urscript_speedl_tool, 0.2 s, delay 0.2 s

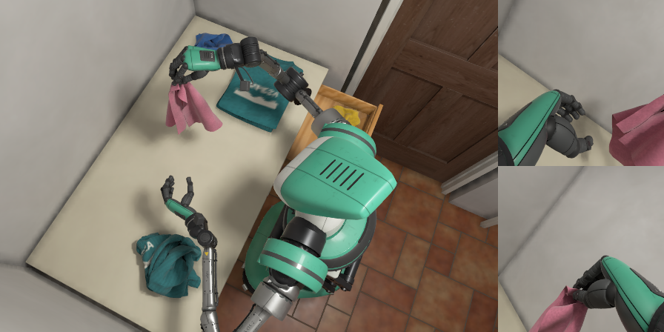R -187 868 584, -69 71 -12, -70 -70 -10, 0, tips 15 39 126, 21 52 126, 1 52 126, -12 47 122, -28 49 110. L -207 1122 374, 2 18 98, 100 1 -2, 40, tips 15 -19 124, 21 -75 125, 4 -74 125, -12 -75 122, -28 -77 109. Base. Camera 2187, 2 93 35, 100 -2 0

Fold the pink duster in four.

speedl(in_tool([0.000, 0.000, 0.000, 0.00, 0.00, 0.00]), a=5) # right
rq_move(255) # right
set_thumb([0.000, 0.000, 0.000]) # right
set_index([0.000, 0.000, 0.000]) # right
set_middle([0.000, 0.000, 0.000]) # right
set_ring([0.000, 0.000, 0.000]) # right
set_little([0.000, 0.000, 0.000]) # right
speedl(in_tool([0.000, 0.000, 0.000, 0.00, 0.00, 0.00]), a=5) # left
rq_move(148) # left
set_thumb([0.000, 0.000, 0.000]) # left
set_index([0.000, 0.000, 0.000]) # left
set_middle([0.000, 0.000, 0.000]) # left
set_ring([0.000, 0.000, 0.000]) # left
set_little([0.000, 0.000, 0.000]) # left
set_base([0.000, 0.000, 0.00])
